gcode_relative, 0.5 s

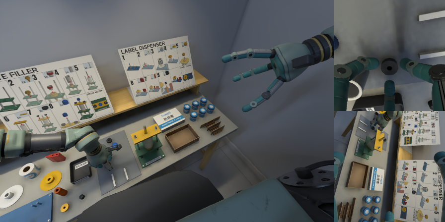R 338 -329 1272, 38 71 -60, 90 -15 40, 142, tips 0 -82 147, 71 41 147, -71 41 147. L 444 165 834, 0 0 -100, -88 -48 0, 39, tips 0 27 147, 24 -13 147, -24 -14 146. Base. Camera 100 -28 1499, 64 -23 -73, -34 -94 0

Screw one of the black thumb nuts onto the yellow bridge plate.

T2 G91 G1 X0.1 Y-0.5 Z-7.1 A0.0 B0.0 C0.0 S10.7
T2 M100 (thumb) 0.0 -12.2 -4.5
T2 M100 (index) -14.0 7.8 -6.3
T2 M100 (middle) 14.4 8.0 -6.4
